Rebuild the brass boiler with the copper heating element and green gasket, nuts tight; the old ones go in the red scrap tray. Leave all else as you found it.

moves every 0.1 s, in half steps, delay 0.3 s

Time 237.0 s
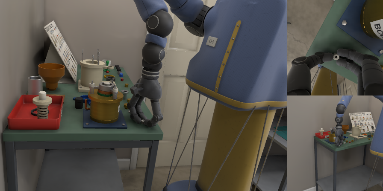C519 R512598459500600500431500572008t500484659i515514660m485514660e468435522

R504492500i500498500
R504482500i500499500
R503470499t500501500m500499500
R500462500
R500448500e510464528
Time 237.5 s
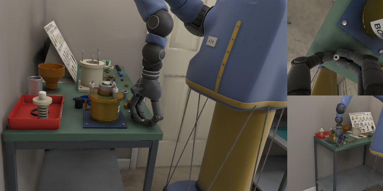C519 R513597459500600500431500572007t500484658i515513659m485514659e468435522

R497436501e513454536
R490426503e511452546
R482424506e508454553
R475426509e509456558
R468428510i500499500e505462561
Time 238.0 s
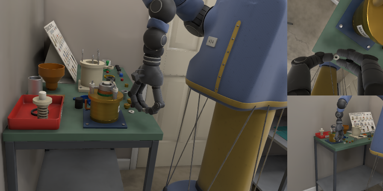C519 R512584460500600500431500572007t500484658i515513659m485514660e471426528

R461436512e501468561
R451442514e501472561
R444450516m500498500e498480558
R439456518e496484557
R434468523500502500500e494492552
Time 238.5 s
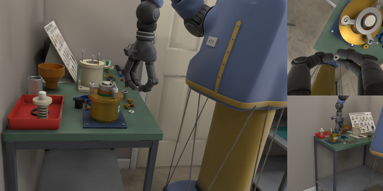C519 R503566463500600500431500572007t500484658i515513659m485514660e473414544

R435478521e477512551
R443488518e460534544
R455500514e466532529
R473510508e481520509
R490516503e488514497
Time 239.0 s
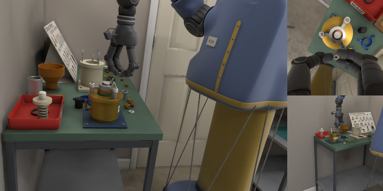C519 R485557468501600499432501573007t500484658i515513659m485513660e471411560

R502510501e493510495
Re496506498
R502498501
hold
hold
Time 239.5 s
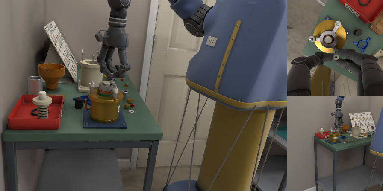C519 R479560470500600500432500573007t500484658i515513659m485513660e466416564

hold
R505500498
R505502498
R505504498
R503504499
R503504499
